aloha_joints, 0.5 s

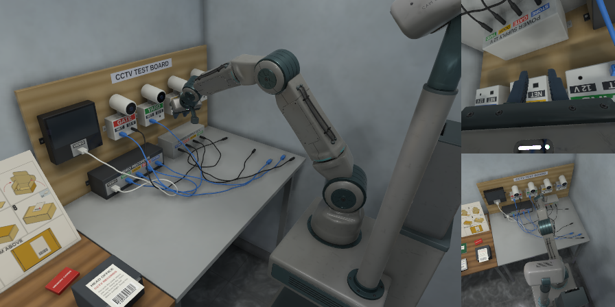R joints -14 33 -19 86 -20 22 41, 762 -56 206, 64 -29 -71, 40 92 -1, 31. Torso joints 422. Base. Camera -84 785 717, 49 -71 -51, -81 -59 3
[-0.244, 0.575, -0.337, 1.506, -0.345, 0.384, 0.708, 0.28, 0.422, 0.000, 0.000, 0.000]

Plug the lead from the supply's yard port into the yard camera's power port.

[-0.234, 0.719, -0.492, 1.426, -0.281, 0.515, 0.931, 0.28, 0.422, 0.000, 0.000, 0.000]
